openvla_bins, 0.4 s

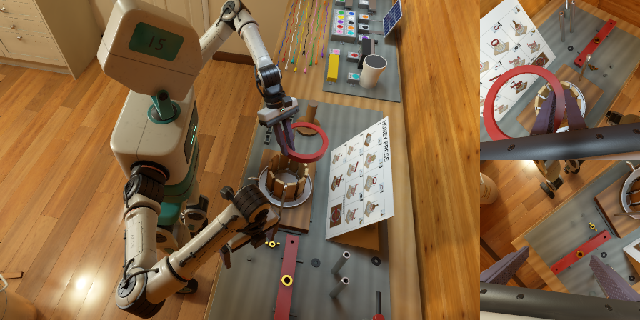R 24 241 886, 0 59 81, 84 -43 32, 128. L 163 -35 1115, 28 84 46, -83 46 -33, 19. Base. Camera 1178, 0 -59 -81

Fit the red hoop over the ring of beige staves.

128 128 128 128 128 128 255 93 169 156 128 146 153 0 128 128 128
